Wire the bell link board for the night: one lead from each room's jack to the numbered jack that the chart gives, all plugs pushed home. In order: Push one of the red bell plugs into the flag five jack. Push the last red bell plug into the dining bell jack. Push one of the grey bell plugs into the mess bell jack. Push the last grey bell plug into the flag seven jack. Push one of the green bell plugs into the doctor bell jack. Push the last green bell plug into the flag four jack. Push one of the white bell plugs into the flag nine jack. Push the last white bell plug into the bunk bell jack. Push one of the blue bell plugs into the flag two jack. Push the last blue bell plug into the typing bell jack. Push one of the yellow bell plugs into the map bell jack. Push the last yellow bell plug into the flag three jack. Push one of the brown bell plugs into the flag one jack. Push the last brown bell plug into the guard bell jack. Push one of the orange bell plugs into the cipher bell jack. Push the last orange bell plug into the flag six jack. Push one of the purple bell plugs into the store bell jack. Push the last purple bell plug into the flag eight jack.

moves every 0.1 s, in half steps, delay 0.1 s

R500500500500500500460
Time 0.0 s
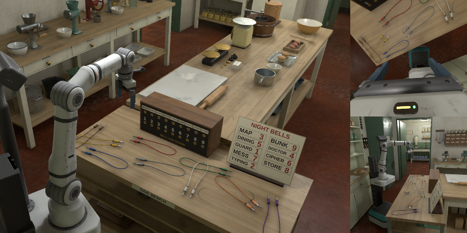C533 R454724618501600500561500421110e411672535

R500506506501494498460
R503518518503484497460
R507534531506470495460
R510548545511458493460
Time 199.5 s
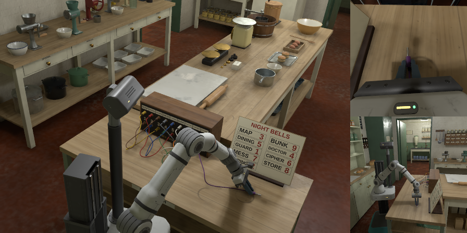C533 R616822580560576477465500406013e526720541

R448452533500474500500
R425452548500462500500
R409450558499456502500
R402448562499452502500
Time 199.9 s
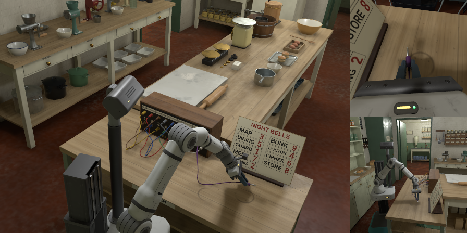C533 R606813587564576488482500402013e518713538

R402448562502450501500
R401448564502450501500
R399448566499450502500
R399450566499448502500
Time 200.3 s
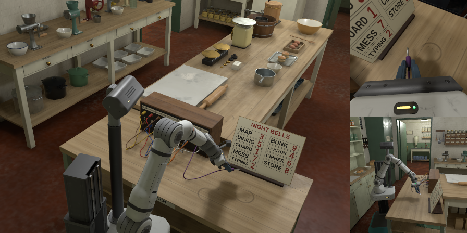C533 R583800602563576514521500402013e501702529

R399450566500448500500
R399448566502448501500
R396448567501450502500
R396446567499450502500
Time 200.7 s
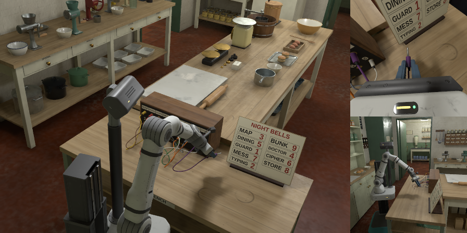C533 R561790616554576536555500417013e491697523

R399450566500448500500
R408468562502452501500
R424492552501460502500
R455530539499476502500
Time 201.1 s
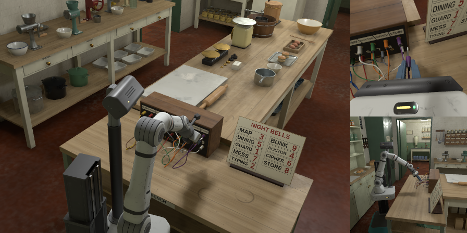C533 R541781628539576552580500441013e487696520

R485564521500490500500
R500580513
R502578513
R499564523
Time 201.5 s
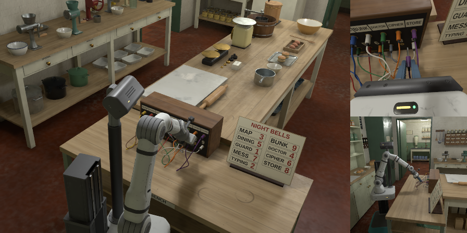C533 R537794633535576554585500447013e490699529

R495552532
R495540538
R498532541
R505526539
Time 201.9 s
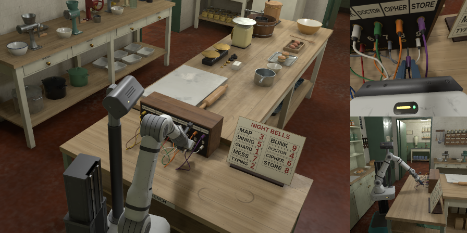C533 R536805640534577554585500447013e492704539

R511520533
R509510519
R504504507
hold
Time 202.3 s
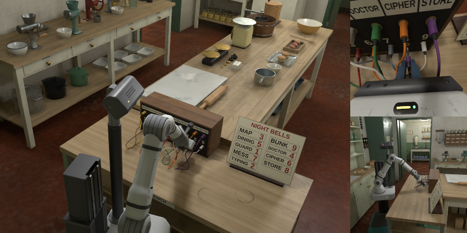C533 R538808646534577554585500447013e494707543

hold
R502500507
R505500512
R507502517
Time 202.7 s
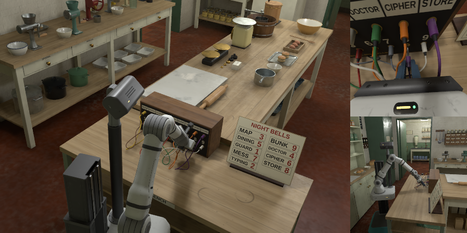C533 R538808647534576555585500447013e494708544

R510500516499500502500
R513498519
R514500523
R515500525
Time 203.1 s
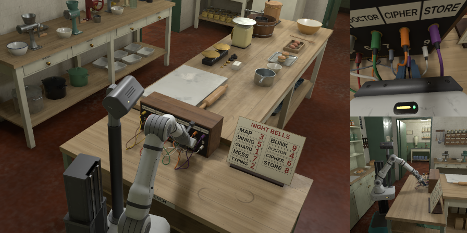C533 R540808650534577554585500447013e495710547

R517500528
R517500528
R519500533
R515500527
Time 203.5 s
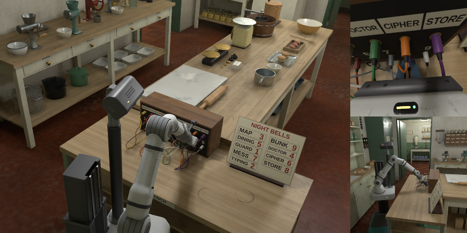C533 R543808654534578553585500447013e497712550

R509500517
hold
hold
R505500510505498497514
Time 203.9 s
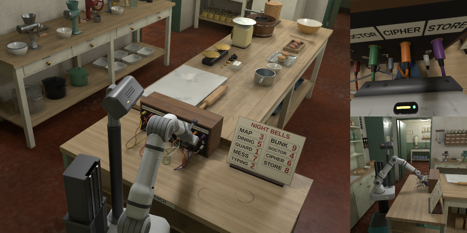C533 R543808654533578553585500447013e497712550

R501498504
R499498502502500499500
R500496500
R496482493
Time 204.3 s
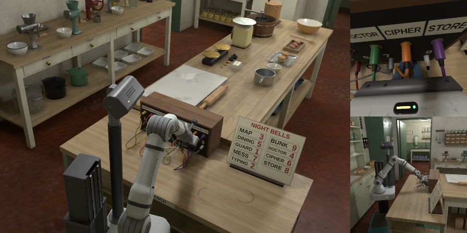C533 R543808654534577554585500447027e497712549

R490462484
R483440474
R481424467
R475408459
